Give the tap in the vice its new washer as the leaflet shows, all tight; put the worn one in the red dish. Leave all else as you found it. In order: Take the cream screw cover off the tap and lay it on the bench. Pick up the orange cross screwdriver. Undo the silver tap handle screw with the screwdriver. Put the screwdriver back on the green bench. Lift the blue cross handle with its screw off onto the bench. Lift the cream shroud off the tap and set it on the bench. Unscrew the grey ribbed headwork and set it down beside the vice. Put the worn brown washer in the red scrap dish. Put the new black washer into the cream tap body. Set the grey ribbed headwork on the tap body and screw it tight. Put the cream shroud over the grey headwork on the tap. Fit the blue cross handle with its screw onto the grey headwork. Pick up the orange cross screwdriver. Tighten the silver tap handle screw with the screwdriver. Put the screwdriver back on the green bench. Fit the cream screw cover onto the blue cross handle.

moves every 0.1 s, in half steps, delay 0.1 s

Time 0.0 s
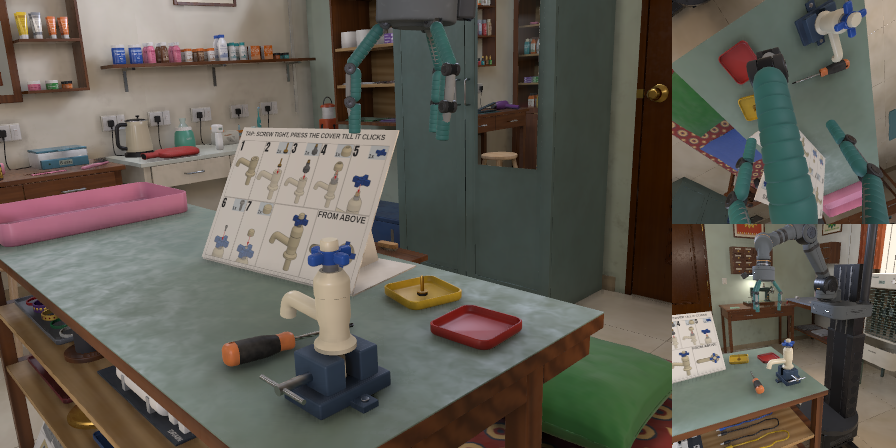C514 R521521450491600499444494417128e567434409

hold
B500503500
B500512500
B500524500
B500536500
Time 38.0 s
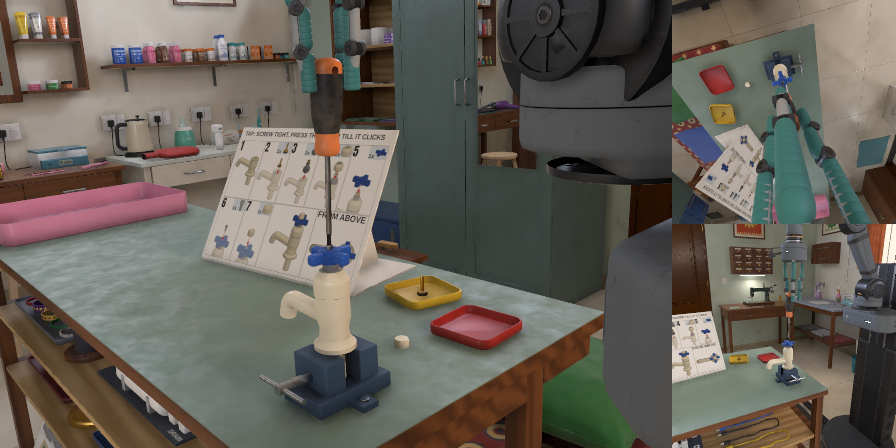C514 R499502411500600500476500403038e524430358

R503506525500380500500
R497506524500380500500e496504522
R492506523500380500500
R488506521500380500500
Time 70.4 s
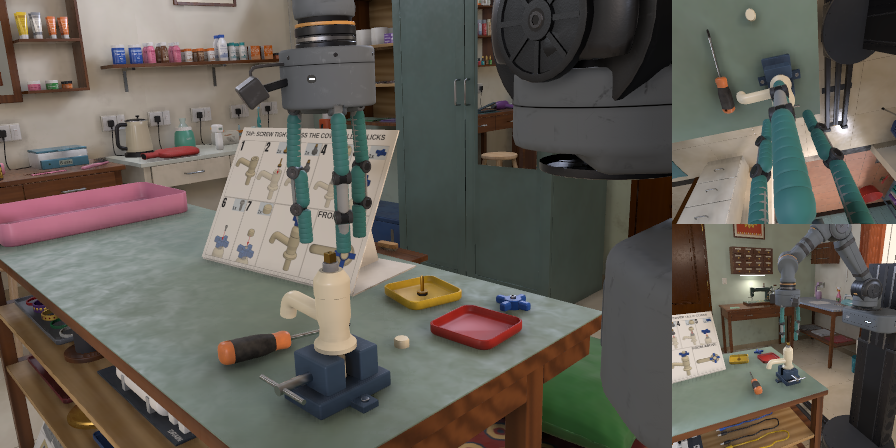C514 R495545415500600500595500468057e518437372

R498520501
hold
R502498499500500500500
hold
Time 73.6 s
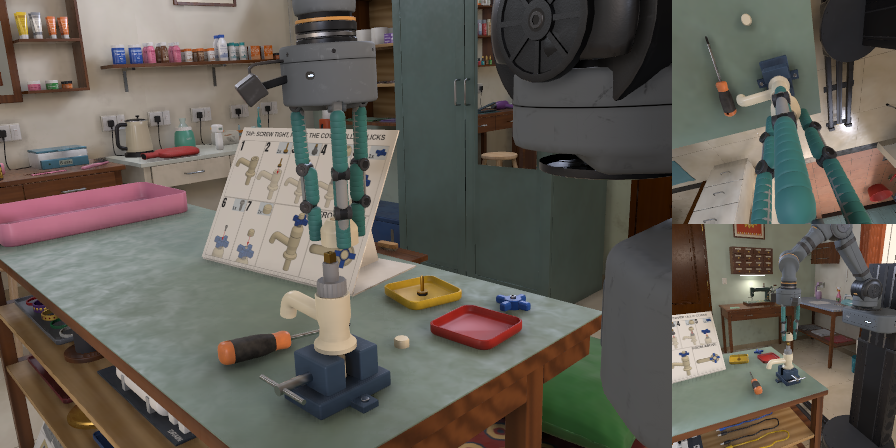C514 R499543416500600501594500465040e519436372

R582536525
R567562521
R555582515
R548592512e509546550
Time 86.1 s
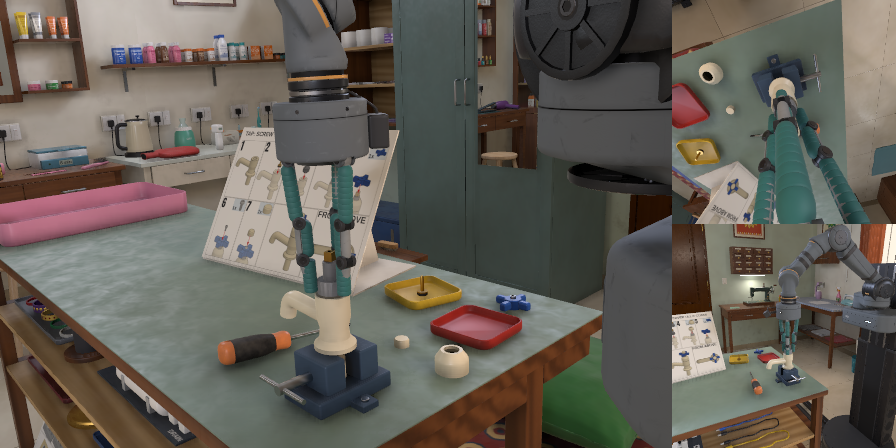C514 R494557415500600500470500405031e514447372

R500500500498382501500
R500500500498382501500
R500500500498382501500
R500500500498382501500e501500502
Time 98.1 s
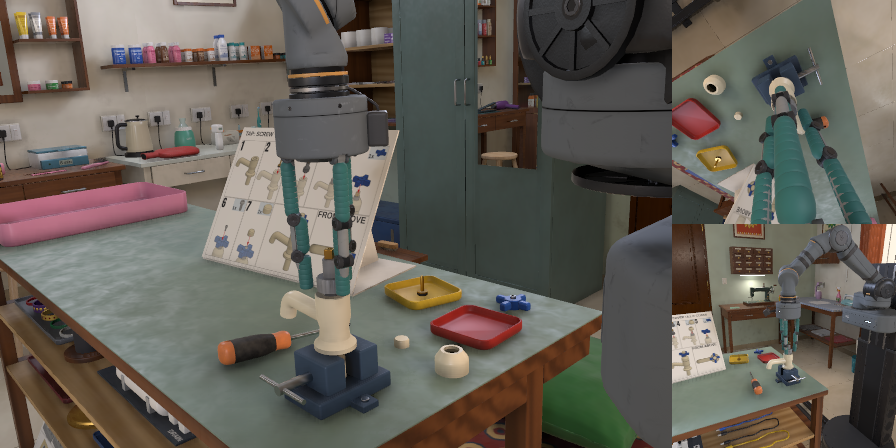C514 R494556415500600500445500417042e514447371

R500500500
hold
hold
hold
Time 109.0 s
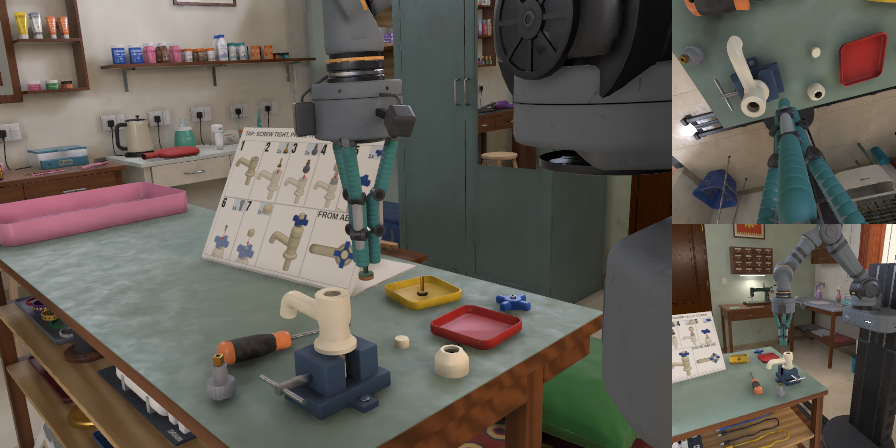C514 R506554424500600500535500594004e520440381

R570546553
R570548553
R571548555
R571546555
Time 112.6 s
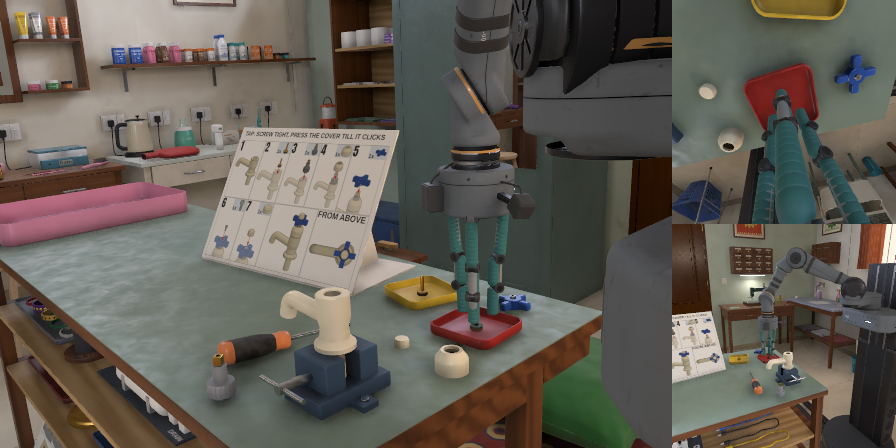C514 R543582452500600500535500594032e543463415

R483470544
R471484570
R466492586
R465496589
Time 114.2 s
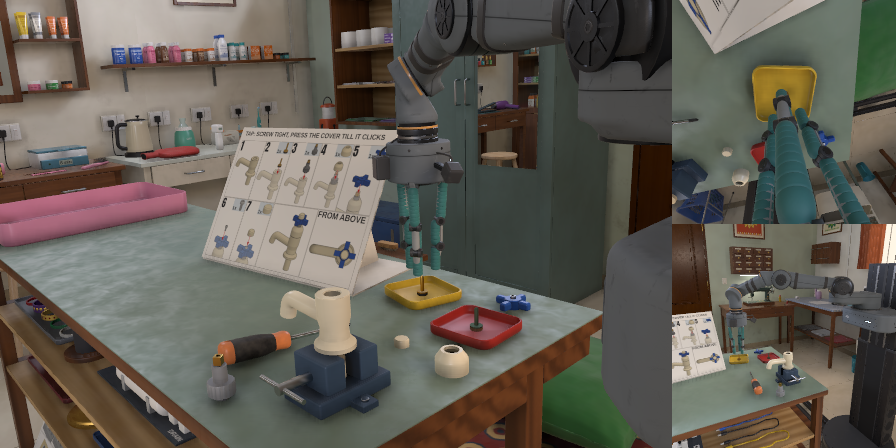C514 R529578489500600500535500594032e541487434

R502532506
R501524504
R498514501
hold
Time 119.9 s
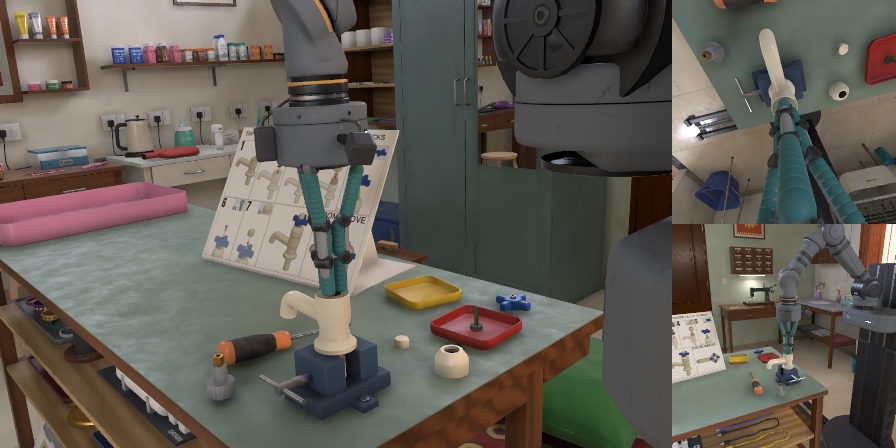C514 R494558415500600500535500594004e514442378

hold
hold
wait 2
R500498500500500500538
hold
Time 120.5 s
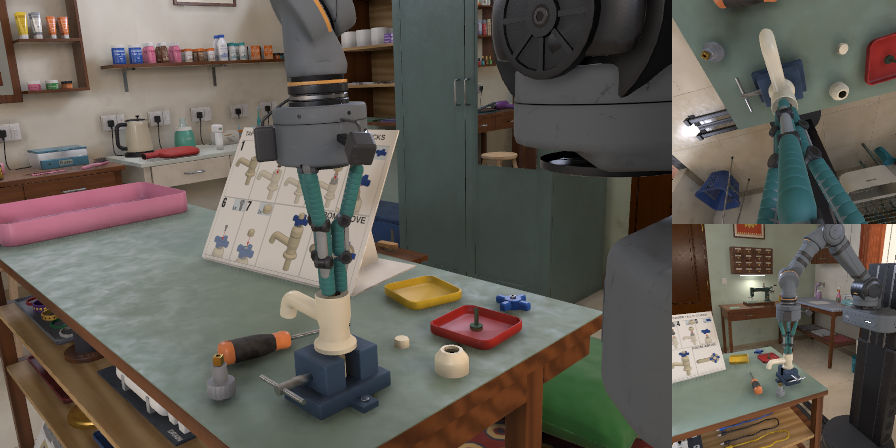C514 R494558415500600500535500594004e514442378

R500496500
R500492500
R500478500
R496466501500498500500
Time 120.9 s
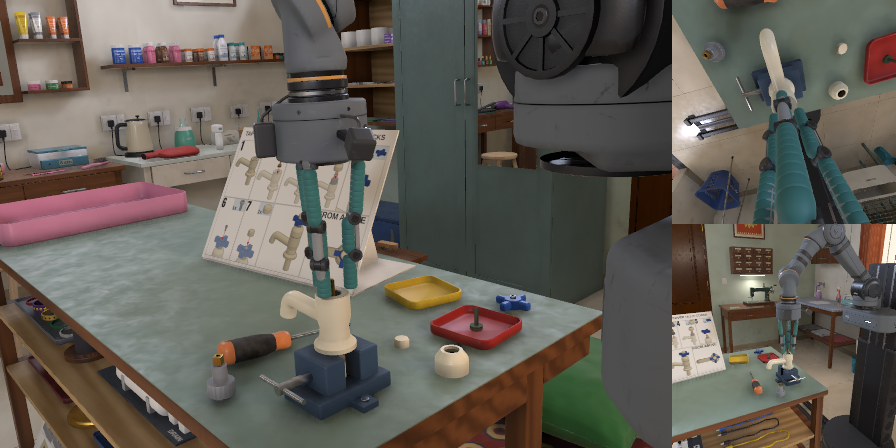C514 R494557415500600500535500594033e514442378

R466468500500484500500
R431480500500470500500
R408504499500462500500
R404526500500460500500
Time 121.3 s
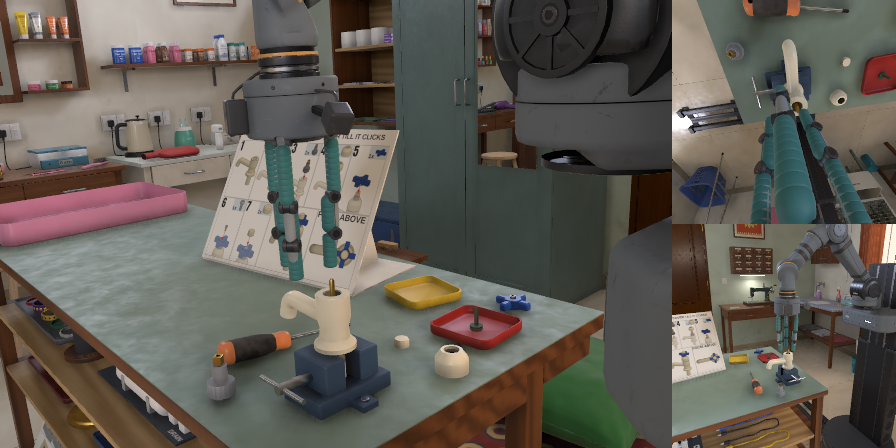C514 R484551415500600500521500598044e512440376

R414550500500460500500
R425568502500462503500
R437572501500466503500
R446568500501470502500
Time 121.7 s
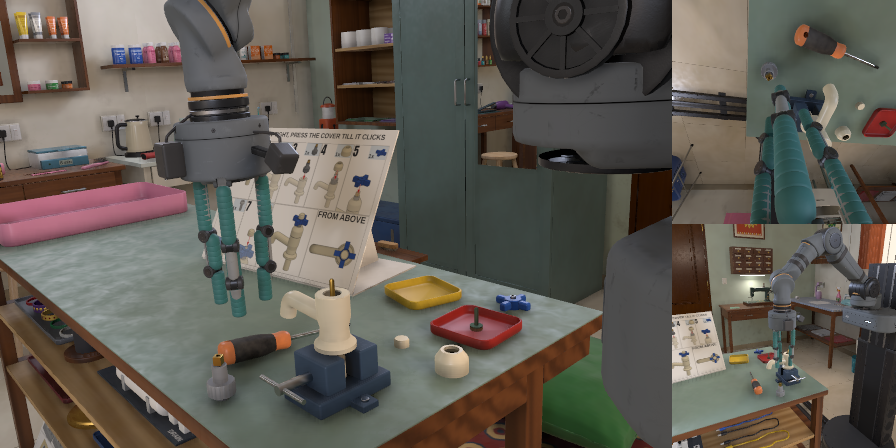C514 R466562414501600500492501600044e499451380

R463556500501478502500
R478546501501488504500
R491526501501496504500
hold
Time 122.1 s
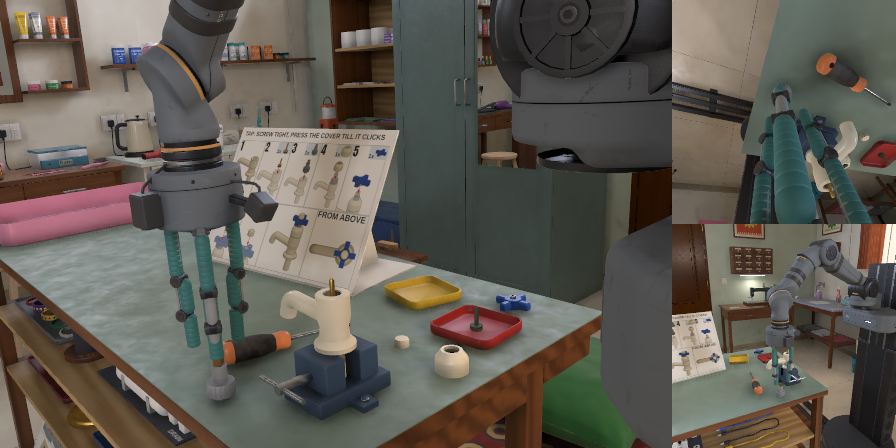C514 R459574414501600500478500598044e492461383

R500500500
hold
R500506500500498500500
R501530502500492500500
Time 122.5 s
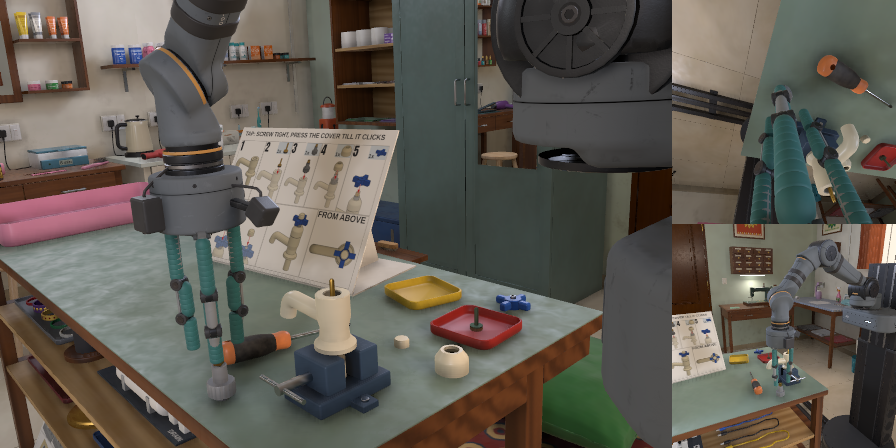C514 R459574414500600500478500598044e492462383

R503556500500488500500
R501562502500492500500
R500550500
R500526500
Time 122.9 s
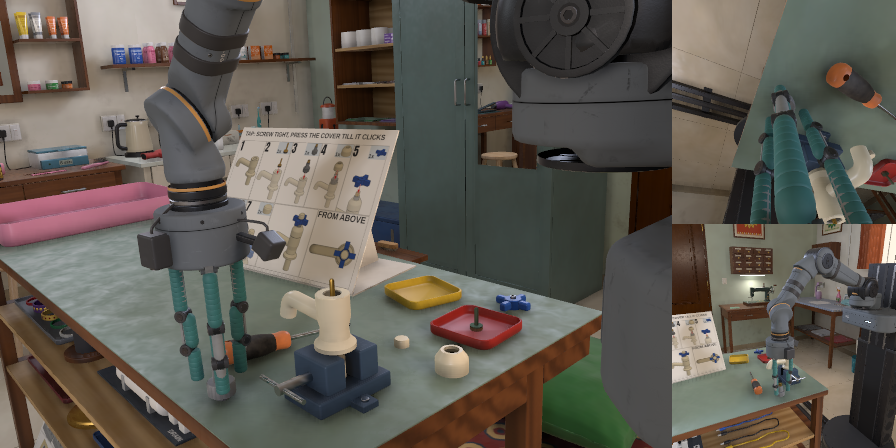C514 R459585415500600500472500596044e489468385

R500508500
hold
hold
R500500500500500500478
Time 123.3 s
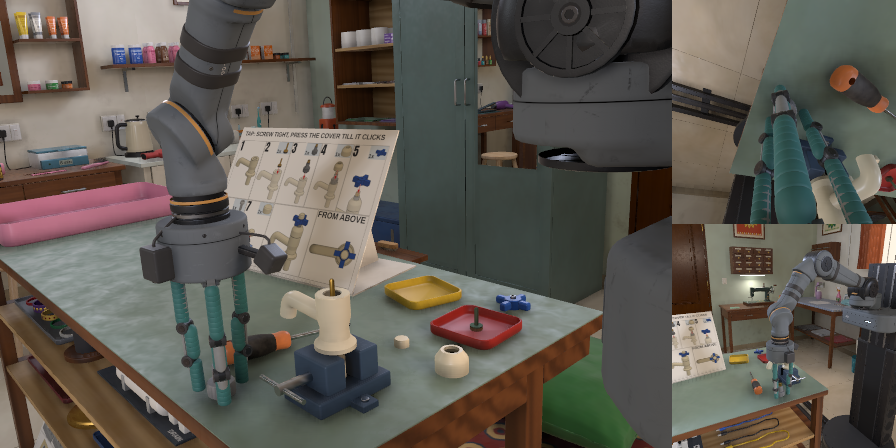C514 R459587415500600500472500596044e489471386

hold
hold
hold
hold
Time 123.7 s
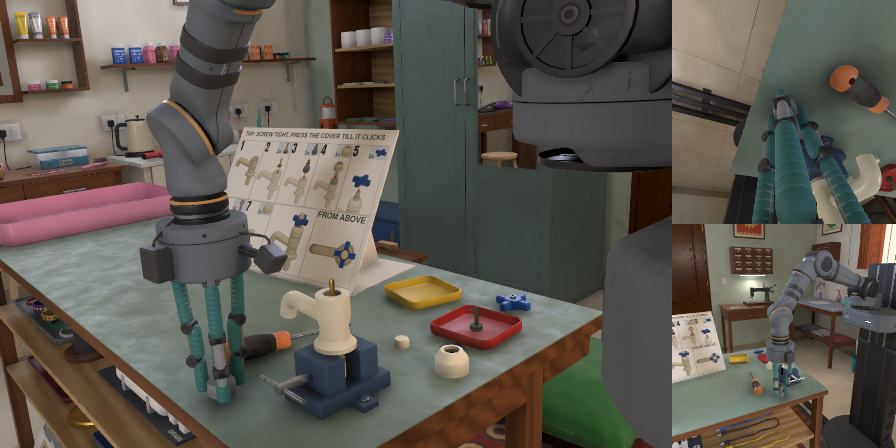C514 R459587414500600500472500596032e489471386

hold
hold
hold
R500494500
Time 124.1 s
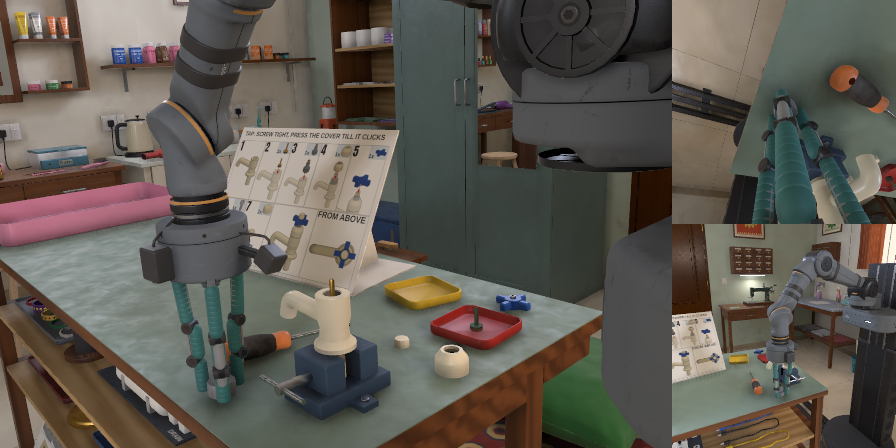C514 R459587414500600500472500596031e489471386

R500488500
R510468500500490500500
R527442500500474500500
R542420500500462500500
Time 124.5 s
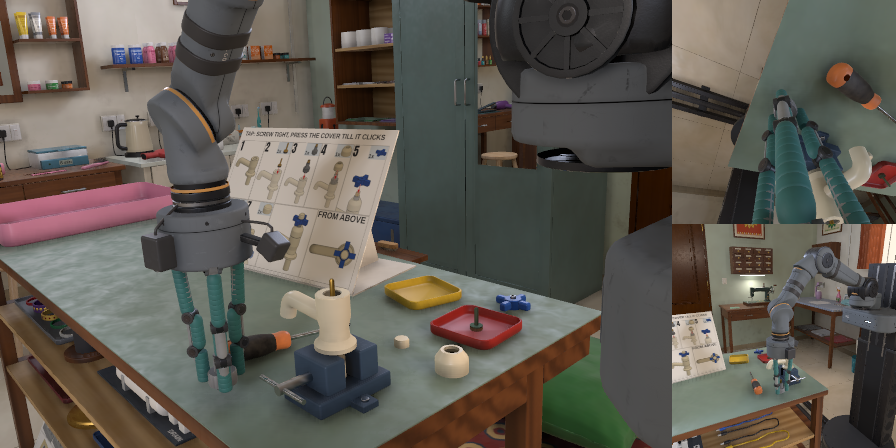C514 R461582415500600501466499594031e490468385

R549412500499456498500
R552410500498454497500
R552412500498454497500e549436480
R553416499499454498500e551442478
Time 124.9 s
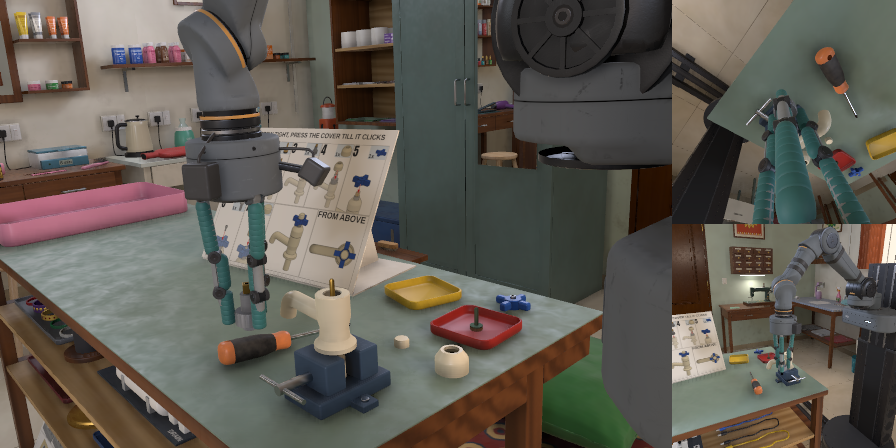C514 R471563415499600501438499578031e499451383

R560420499499452498500e555444478
R569440500498454497500
R576470500498460497500
R569494500499468498500
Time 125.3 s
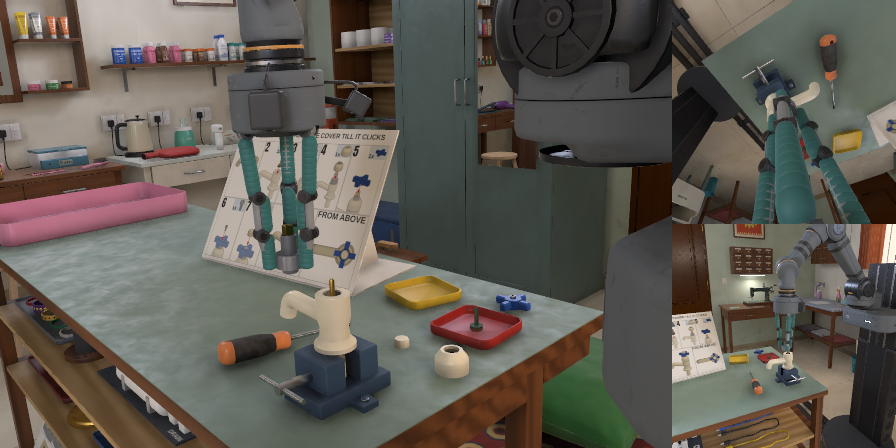C514 R485548414499600501415499553031e512439378

R550508501499478498500
R529510499499486498500
R512506499
R503502500
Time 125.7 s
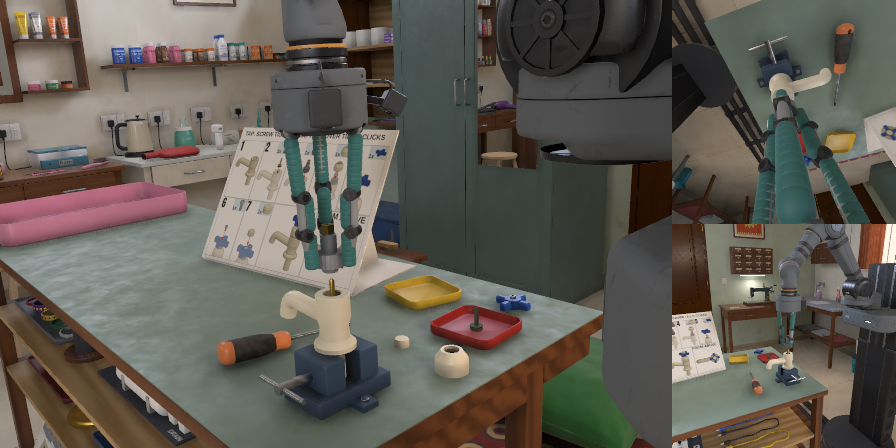C514 R494549414500600500408500540031e518435378

hold
hold
R497502500500502500500
R497506500500506500500
R497510500500506500500
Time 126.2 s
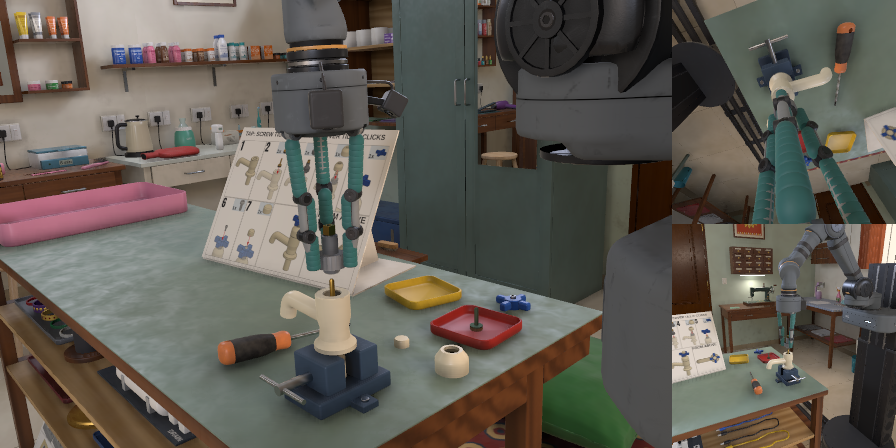C514 R494550415500600500408500540031e518436378

R497512500500504500500
R500512500
R500510500
R500510500
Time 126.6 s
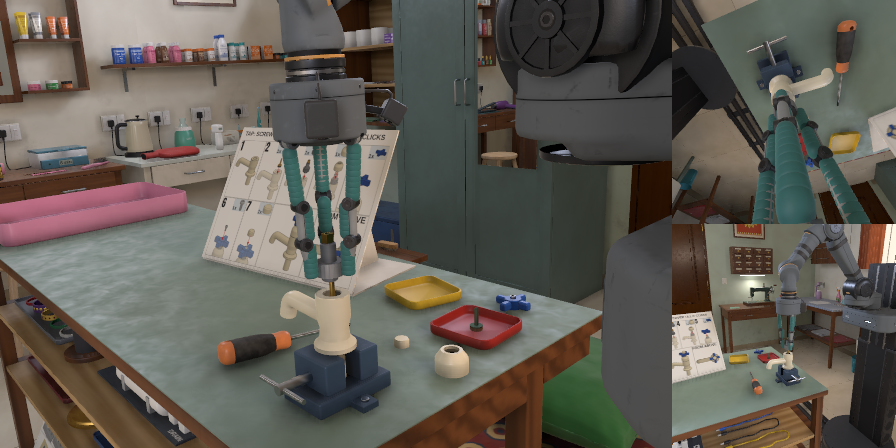C514 R494552415500600500410500543031e517437379

R500510500
R500510500
R500510500
R500512500
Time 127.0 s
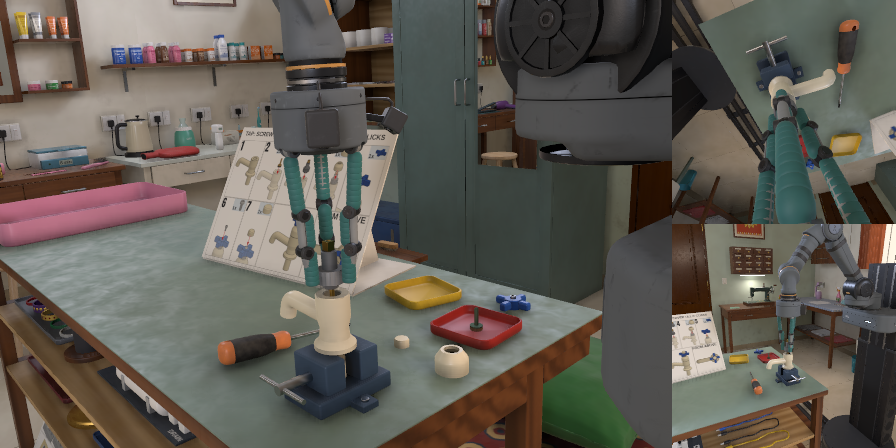C514 R494554415500600500410500543031e516438381

R500512500
R497508500
R500500500
hold
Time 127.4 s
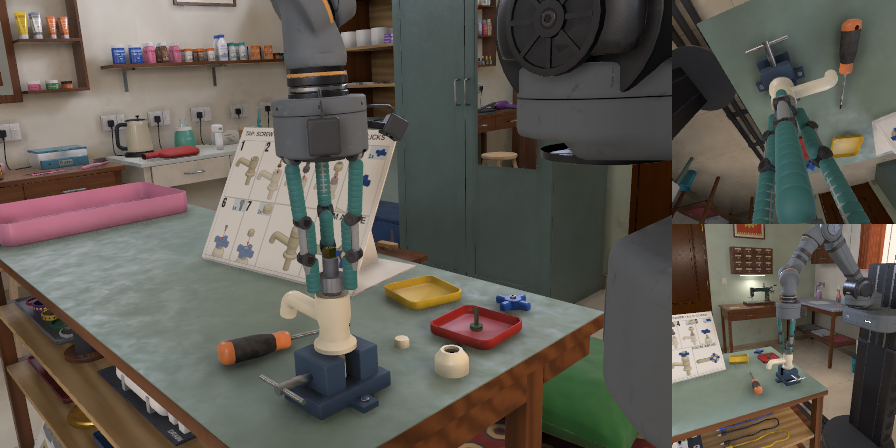C514 R494556415500600500410500543031e515439381

hold
hold
hold
hold
R497500500500548500500
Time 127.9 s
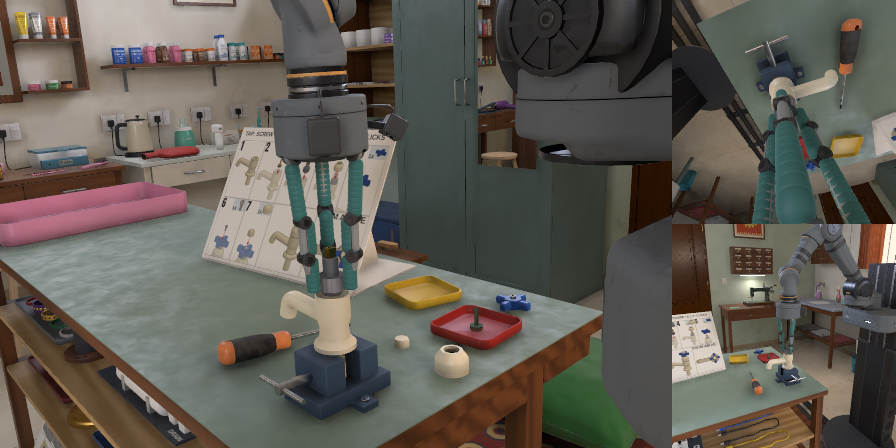C514 R494556415500600500410500543031e515438381

R497502500500598500500
R497502500500618500500
R497502500500620500500
R497502500502620499500
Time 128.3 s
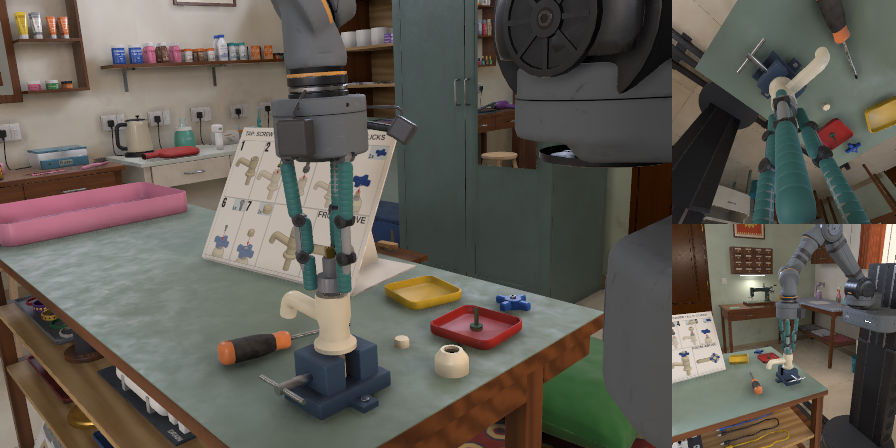C514 R494556415500600500448500585031e515439380

R497502500502618499500
R497502500502618499500
R497502500502620499500
R497502500502620499500
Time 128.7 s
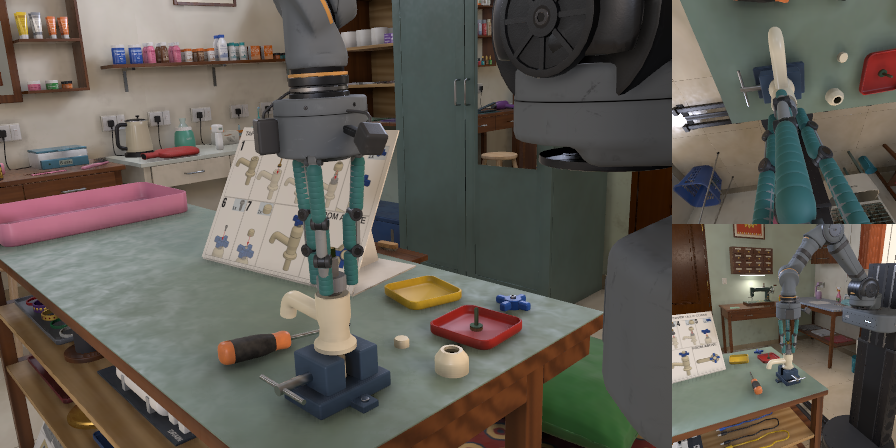C514 R494556415500600500533500594031e515440379

R497502500502620499500
R497502500502618499500
R497502500500618497500e495510486
R497502500500618497500
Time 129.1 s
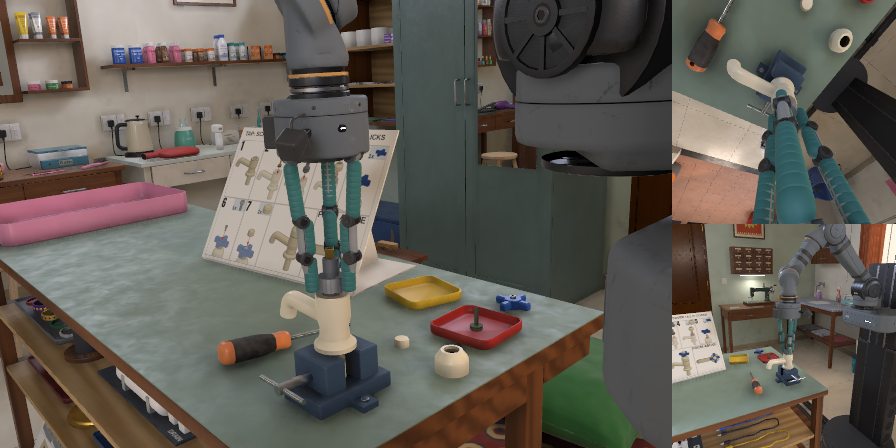C514 R494556415500600500594500533031e514441377

R497502500502618499500
R497502500500620500500
R497502500500620500500
R497502500502618499500
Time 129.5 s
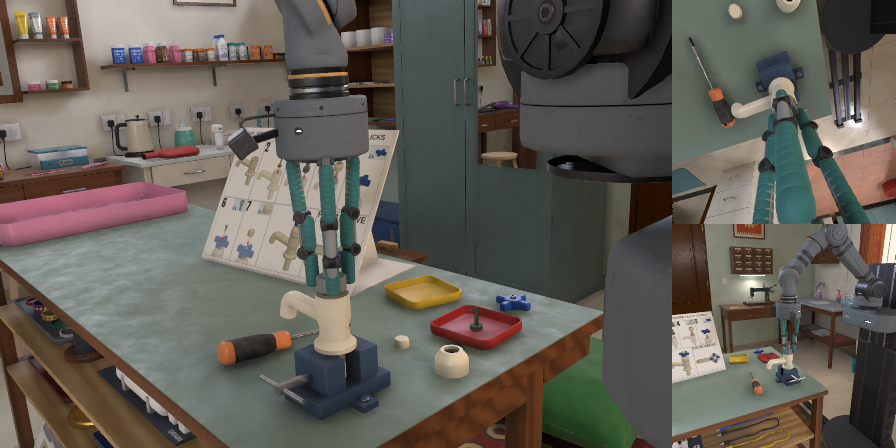C514 R494556415500600500585500447031e514443375

R497502500502618499500
R497502500499620498500
R497500500499618498500
R497500500500618497500
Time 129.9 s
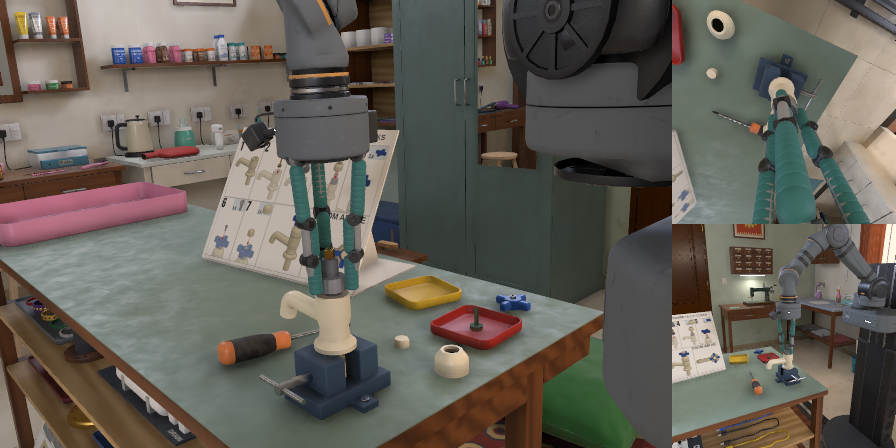C514 R494556415499600500512500401031e514445374

R497500500500612497500
R497500500500570497500
R497500500499524498500
hold
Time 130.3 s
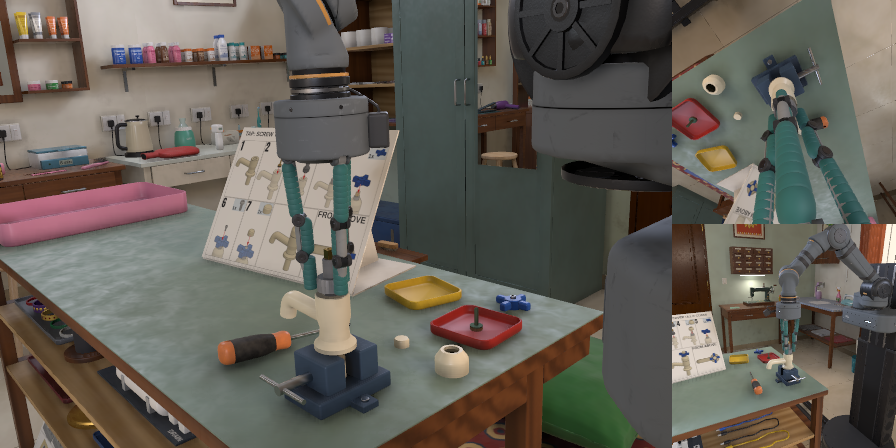C514 R494556415499600500443500418031e514446373

hold
R497500500500500500510
Re499506496
hold
